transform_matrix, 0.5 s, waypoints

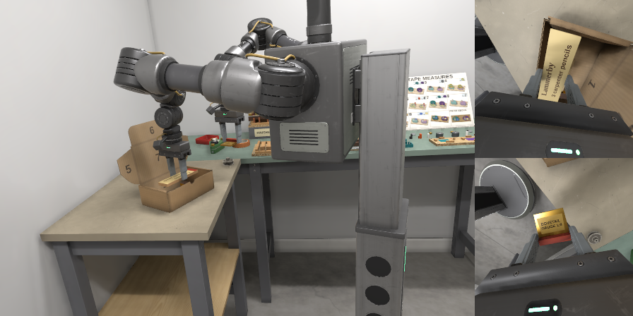R 459 -194 1042, 0 0 -100, 99 -14 0, 59. L 537 62 980, -1 0 -100, 99 -13 -1, 44. Base. Camera -197 921 1365, 48 -83 -30, -88 -47 -10
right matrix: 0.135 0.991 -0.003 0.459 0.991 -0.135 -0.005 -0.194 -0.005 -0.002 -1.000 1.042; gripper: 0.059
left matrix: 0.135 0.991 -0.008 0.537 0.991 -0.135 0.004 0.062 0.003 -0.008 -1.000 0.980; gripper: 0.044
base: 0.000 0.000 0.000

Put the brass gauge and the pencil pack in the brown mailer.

right matrix: 0.136 0.991 -0.004 0.459 0.991 -0.136 -0.001 -0.196 -0.001 -0.004 -1.000 1.042; gripper: 0.054
left matrix: 0.134 0.991 0.000 0.576 0.991 -0.134 0.003 0.047 0.003 0.000 -1.000 0.911; gripper: 0.041
